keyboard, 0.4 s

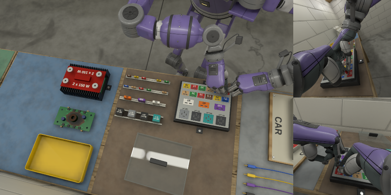R 233 770 332, 45 87 -19, -35 -3 -94, 0, tips 15 39 124, 16 54 125, 7 45 63, -10 43 56. L 252 754 328, -35 94 5, 93 34 12, 0, tips 21 -44 81, 17 -48 124, 6 -43 74, -10 -40 66. Base. Camera 827, -9 92 38, 100 9 0

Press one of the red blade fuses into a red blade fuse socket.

R> f5 L> a3 f14 index -1 -3 1
